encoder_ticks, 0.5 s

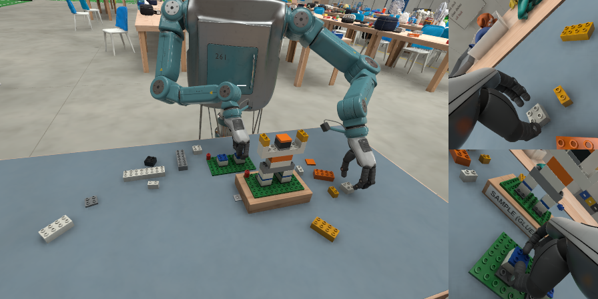R joints 41 6 -67 99 7 -80 47, 428 70 33, 2 1 -100, 91 41 2, 8, tips 17 31 106, 18 63 107, 6 45 63. L joints 33 62 -42 100 30 -64 65, 504 431 46, 0 0 -100, -89 -46 0, 41, tips 15 -19 124, 24 -74 125, 7 -74 125. Torso joints 320. Base. Camera 1096 63 524, -82 -6 -57, -11 99 6
2510,2114,1286,3173,2123,1141,2587,8,17,31,106,18,63,107,6,45,63,2419,2758,1575,3186,2387,1321,2788,41,15,-19,124,24,-74,125,7,-74,125,320,0,0,2048

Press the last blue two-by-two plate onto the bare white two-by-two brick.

2512,2112,1287,3176,2127,1129,2583,12,17,27,106,18,66,107,6,45,63,2405,2731,1566,3145,2358,1355,2790,33,15,-24,124,24,-69,125,7,-69,125,320,0,0,2048
